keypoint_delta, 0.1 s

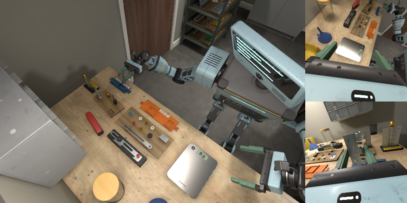R -175 820 713, -57 -1 -82, -82 0 57, 46. L 300 614 145, -67 64 37, 49 0 87, 110. Base. Camera 917, 0 84 54, 100 0 0

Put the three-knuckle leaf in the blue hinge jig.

R490507485492500505508500493 L500500500 B500500500
